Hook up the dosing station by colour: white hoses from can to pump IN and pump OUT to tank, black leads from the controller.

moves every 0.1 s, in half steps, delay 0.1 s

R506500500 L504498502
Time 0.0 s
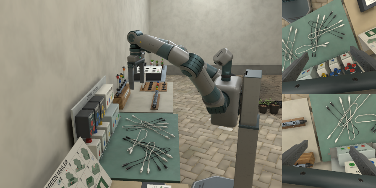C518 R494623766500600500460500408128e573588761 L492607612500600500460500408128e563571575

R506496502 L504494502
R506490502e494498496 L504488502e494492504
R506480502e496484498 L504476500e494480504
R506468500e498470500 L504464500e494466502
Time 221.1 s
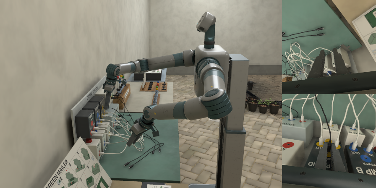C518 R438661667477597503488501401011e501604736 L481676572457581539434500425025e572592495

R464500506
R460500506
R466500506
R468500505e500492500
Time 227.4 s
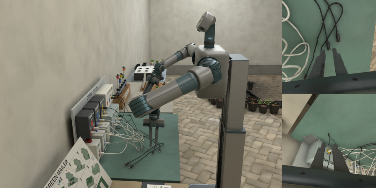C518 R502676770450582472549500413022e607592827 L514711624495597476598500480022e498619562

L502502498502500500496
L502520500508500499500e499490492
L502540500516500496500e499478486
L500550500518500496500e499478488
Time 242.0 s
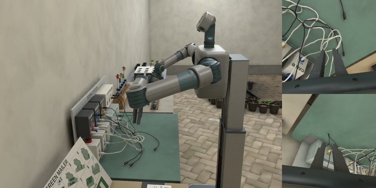C518 R502676770450582472549500413022e607592827 L490677633485597481580500440022e495608562

L596604496500486500500e520584516
L596606498500488500500e524586516
L592604496500490500500
L576596496500492500500e537592508
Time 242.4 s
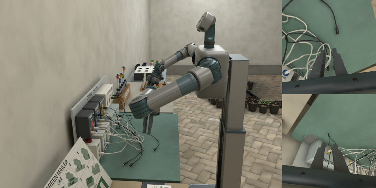C518 R502676770450582472549500413022e607592827 L506695633487597479585500447022e498623564

L558584498502494500500
L536556498
hold
L506508497500498500500
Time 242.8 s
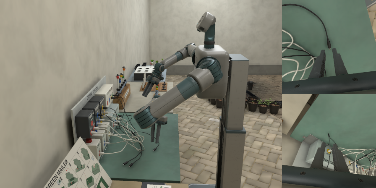C518 R502676770450582472549500413022e607592827 L517710633488597479587500451022e504636565

hold
hold
hold
L502520500
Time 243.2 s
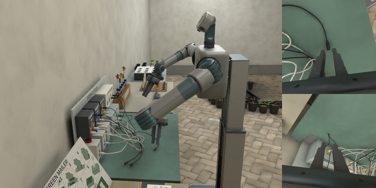C518 R502676770450582472549500413022e607592827 L517711633488597479587500452022e504637565

L500540500
L500552500
L500550500
L500538500
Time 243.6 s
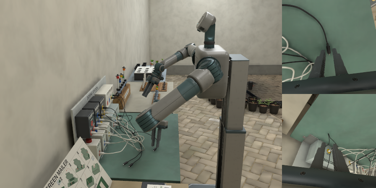C518 R502676770450582472549500413022e607592827 L517717633488597479588500452022e506640565

L502528500500498500500e504508504
hold
L502506498
hold
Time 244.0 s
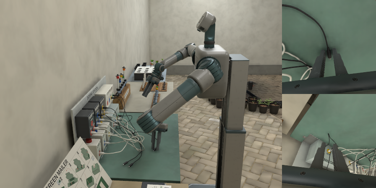C518 R502676770450582472549500413022e606592827 L517722633489597478588500452022e507642566

hold
L502500498500500500478
hold
hold
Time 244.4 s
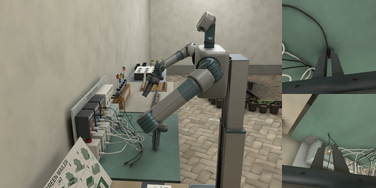C518 R502676770450582472549500413022e606592827 L517722633489597478588500452011e507642566

hold
hold
hold
L500468500500502500500
L493438507500504502500
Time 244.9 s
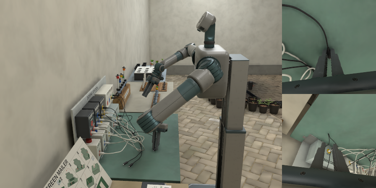C518 R502676770450582472549500413022e606592827 L517722633489597478588500452011e507642566

L473412529502514502500e462452522
L457406551502522504500e452440541
L439408573502532504500
L431416586505536506500
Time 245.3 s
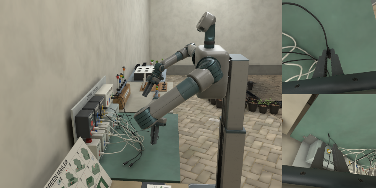C518 R502676770450582472549500413022e607592827 L513710637486597480585501447011e502636569

L423424591505540506500
L421428591507540505500
L421428593507540505500e464434558
L422428595507540505500e466432556
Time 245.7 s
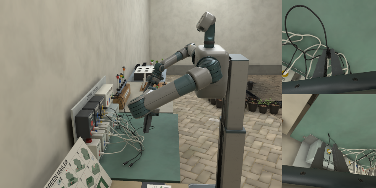C518 R502676770450582472549500413022e606592827 L501697652480597486571504430011e494625579

L424428595507542505500e472436553
L424428595507542505500e475438551
L424430595509542505500e479438549
L424430595509540505500e483444548
